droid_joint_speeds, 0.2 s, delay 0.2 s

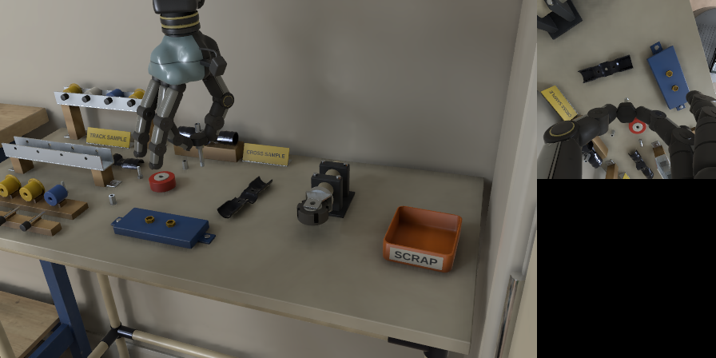R joints 18 37 51 113 -39 49 -129, 616 211 134, 1 -1 -100, -100 -6 -1, 25, tips 0 -26 175, 30 96 176, 0 23 178, -30 95 177. Torso joints 515. Camera 272 -558 500, 46 74 -49, 83 -56 -6

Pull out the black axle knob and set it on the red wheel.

[-0.36, 0.08, -0.05, -0.03, -0.06, -0.05, 0.44, 0.93, 0.000, 0.000, 0.000, 0.000, 0.000, 0.000, 0.000, 0.000, 0.000, 0.000, 0.000, 0.000, -0.001]
